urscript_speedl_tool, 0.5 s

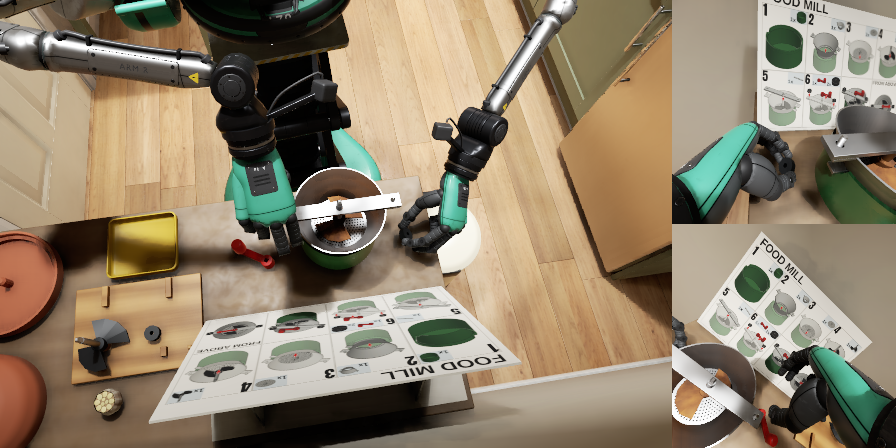R -75 619 240, 0 100 -1, 24 -1 -97, 44, tips 14 17 124, 24 76 125, 6 76 125, -10 40 66, -21 39 60. L 131 768 277, -67 72 -20, -27 1 96, 17, tips 15 -31 124, 23 -63 125, 6 -64 125, -10 -43 56, -22 -42 51. Base. Camera 800, 0 93 36, 100 0 0

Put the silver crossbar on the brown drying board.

speedl(in_tool([0.159, -0.048, 0.044, 0.00, 0.00, 0.14]), a=5) # right
rq_move(140) # right
set_thumb([0.000, 0.000, 0.000]) # right
set_index([0.000, 0.000, 0.000]) # right
set_middle([0.000, 0.000, 0.000]) # right
set_ring([0.000, 0.000, 0.000]) # right
set_little([0.000, 0.000, 0.000]) # right
speedl(in_tool([0.000, 0.000, 0.000, 0.00, 0.00, 0.00]), a=5) # left
rq_move(249) # left
set_thumb([0.000, 0.000, 0.000]) # left
set_index([0.000, 0.000, 0.000]) # left
set_middle([0.000, 0.000, 0.000]) # left
set_ring([0.000, 0.000, 0.000]) # left
set_little([0.000, 0.000, 0.000]) # left
set_base([0.000, 0.000, 0.000])
